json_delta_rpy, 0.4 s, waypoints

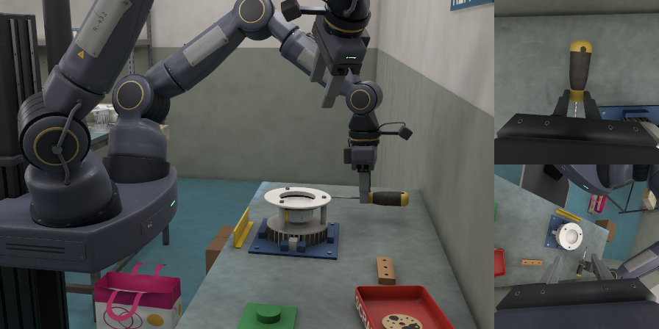R 506 -105 325, -25 52 -82, -32 75 57, 56. L 598 170 55, 6 -1 -100, -12 -99 0, 26. Base. Camera 543 -1013 415, -17 95 -24, 98 18 0

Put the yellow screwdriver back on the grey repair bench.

{"right": {"position": {"x": 0.0, "y": -0.1, "z": 0.0}}, "left": {"position": {"x": -0.2, "y": -0.1, "z": -38.7}, "rotation": {"roll": -0.1, "pitch": -0.1, "yaw": -0.1}, "grip": 0.40}}
